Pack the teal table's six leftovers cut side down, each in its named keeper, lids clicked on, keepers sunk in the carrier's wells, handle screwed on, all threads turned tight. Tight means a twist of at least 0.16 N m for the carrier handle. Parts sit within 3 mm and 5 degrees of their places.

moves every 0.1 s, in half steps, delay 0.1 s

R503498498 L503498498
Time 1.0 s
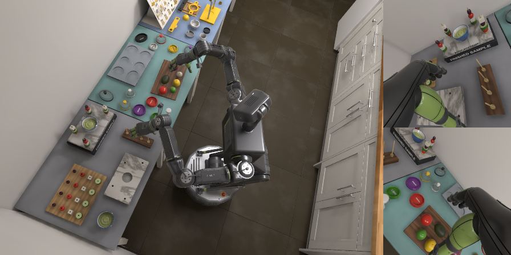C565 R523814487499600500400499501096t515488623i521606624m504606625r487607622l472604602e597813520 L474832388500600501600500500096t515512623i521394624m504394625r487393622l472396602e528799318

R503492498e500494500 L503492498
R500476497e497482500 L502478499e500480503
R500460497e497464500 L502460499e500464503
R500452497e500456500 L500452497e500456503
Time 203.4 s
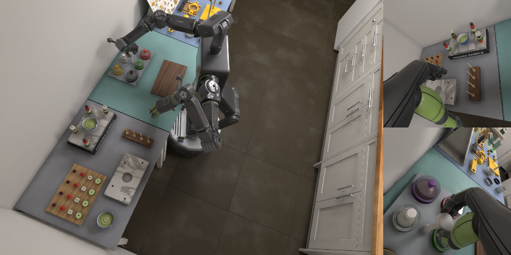C565 R436865553499600501538500593027t515526624i524568625m505567625r490543556l478542551e487800572 L500801408500600500598500519096t515512623i521394624m504394625r487393622l472396602e563797366

Rt503531489
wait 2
Rt502524493i498488497m500490497
R504500505499498498500t501508498i499496499m500496499
R504500505499490498500t500499500i500501500m500501500
R502500503500476500500t500497500i500503500m500503500
R502500503500442500500t500496500i500505500m500506500
R502500503499408498500t499496500i500506500m500506500r500498504l501498502
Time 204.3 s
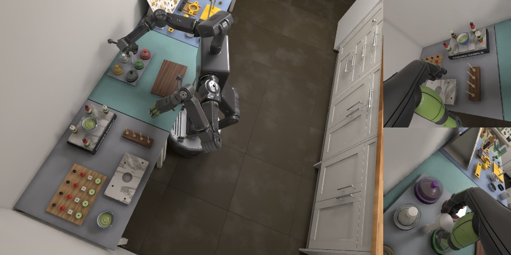C565 R436865553499600500517500599033t516522624i524571625m505570625r490543556l478542551e488798576 L500801408500600500598500519096t515512623i521394624m504394625r487393622l472396602e563797366

R504498502499392498500i500502500m501503500r500499504l501497503e526466571
R506498501498390501500t499499500r500498507l501498505
R504498499498390501500t500501500i499499500e538470574
R503500500499392498500r500500504l500500502
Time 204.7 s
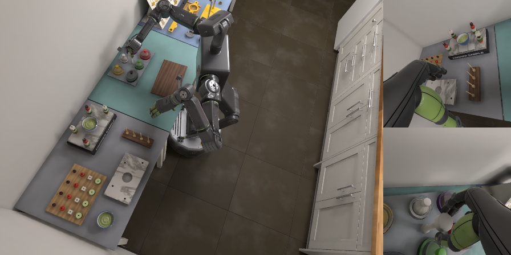C565 R436865554499600500440499580038t515519624i524573625m506573625r490541562l479539556e495792592 L500801409500600500598500519096t515512623i521394624m504394625r487393622l472396602e563797366

R503498500499392498500r500500502l500500502e551486577
R503496500497390500500r500500502
R503496500496392501500r500500502e552498566
R504498502496398501500r500500502l501500502e543490547
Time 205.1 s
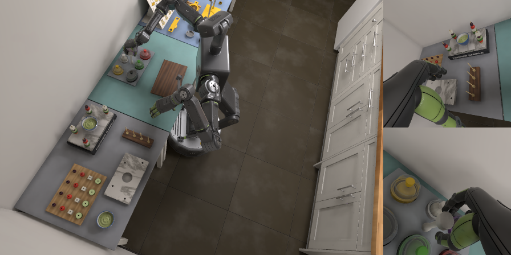C565 R436865553500600501401500511038t515520624i523574625m506573625r490541565l478539558e506790607 L500801409500600500598500519096t515512623i521394624m504394625r487393622l472396602e563797366

R501496502497414502500
R500498500497434502500e514492512
R500496500498444501500l500500501
R498496501498446501500
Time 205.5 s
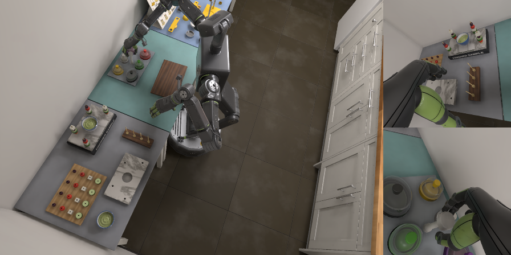C565 R436865553500600501409500458038t515520624i523573625m506574625r490541566l479539559e510787611 L500801409500600500598500519096t515512623i521394624m504394625r487393622l472396602e563797366

R498496504500446503500e506530511
R500498503501446502500e508554514
R502498503500444500500e500564507
R501498502500442500500e496564498 Le501498502
